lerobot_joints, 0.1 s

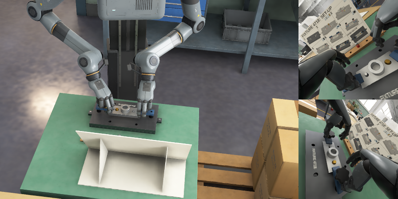R joints -29 45 -47 125 -13 -39 33, 284 -131 82, 0 0 -100, 87 50 0, 61, tips 11 7 123, 27 85 125, 6 85 125, -13 40 66. L joints -21 23 -56 113 -33 -57 54, 320 34 85, 0 0 -100, -99 17 0, 60, tips 24 -9 124, 27 -85 125, 6 -85 124, -13 -40 67. Torso joints 861. Base. Camera 1655 -149 1350, -74 12 -67, 11 99 5
{"right_j1.pos": -28.6, "right_j2.pos": 45.1, "right_j3.pos": -46.5, "right_j4.pos": 124.7, "right_j5.pos": -13.1, "right_j6.pos": -39.0, "right_j7.pos": 32.9, "right_grip.pos": 63, "right_thumb_x.pos": 11.3, "right_thumb_y.pos": 7.2, "right_thumb_z.pos": 123.2, "right_index_x.pos": 27.0, "right_index_y.pos": 84.5, "right_index_z.pos": 124.5, "right_middle_x.pos": 5.6, "right_middle_y.pos": 84.6, "right_middle_z.pos": 124.6, "right_ring_x.pos": -13.1, "right_ring_y.pos": 40.3, "right_ring_z.pos": 66.4, "left_j1.pos": -20.6, "left_j2.pos": 23.2, "left_j3.pos": -55.7, "left_j4.pos": 113.3, "left_j5.pos": -32.9, "left_j6.pos": -57.4, "left_j7.pos": 53.9, "left_grip.pos": 62, "left_thumb_x.pos": 23.8, "left_thumb_y.pos": -8.8, "left_thumb_z.pos": 124.2, "left_index_x.pos": 27.0, "left_index_y.pos": -85.0, "left_index_z.pos": 125.0, "left_middle_x.pos": 5.6, "left_middle_y.pos": -84.7, "left_middle_z.pos": 124.2, "left_ring_x.pos": -13.1, "left_ring_y.pos": -40.4, "left_ring_z.pos": 66.7, "t1.pos": 861.0, "forward.pos": 0.0, "left.pos": 0.0, "turn_left.pos": 0.0}

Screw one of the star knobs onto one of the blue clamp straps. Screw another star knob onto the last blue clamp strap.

{"right_j1.pos": -29.7, "right_j2.pos": 42.2, "right_j3.pos": -48.2, "right_j4.pos": 124.4, "right_j5.pos": -16.5, "right_j6.pos": -40.1, "right_j7.pos": 33.0, "right_grip.pos": 66, "right_thumb_x.pos": 16.2, "right_thumb_y.pos": 4.5, "right_thumb_z.pos": 123.8, "right_index_x.pos": 27.2, "right_index_y.pos": 83.9, "right_index_z.pos": 124.5, "right_middle_x.pos": 5.6, "right_middle_y.pos": 84.0, "right_middle_z.pos": 124.5, "right_ring_x.pos": -13.2, "right_ring_y.pos": 40.3, "right_ring_z.pos": 66.5, "left_j1.pos": -21.2, "left_j2.pos": 26.0, "left_j3.pos": -53.6, "left_j4.pos": 114.8, "left_j5.pos": -30.7, "left_j6.pos": -55.8, "left_j7.pos": 53.1, "left_grip.pos": 68, "left_thumb_x.pos": 18.2, "left_thumb_y.pos": -4.0, "left_thumb_z.pos": 123.4, "left_index_x.pos": 27.1, "left_index_y.pos": -84.5, "left_index_z.pos": 125.0, "left_middle_x.pos": 5.6, "left_middle_y.pos": -84.3, "left_middle_z.pos": 124.2, "left_ring_x.pos": -13.3, "left_ring_y.pos": -40.4, "left_ring_z.pos": 65.9, "t1.pos": 861.0, "forward.pos": 0.0, "left.pos": 0.0, "turn_left.pos": 0.0}
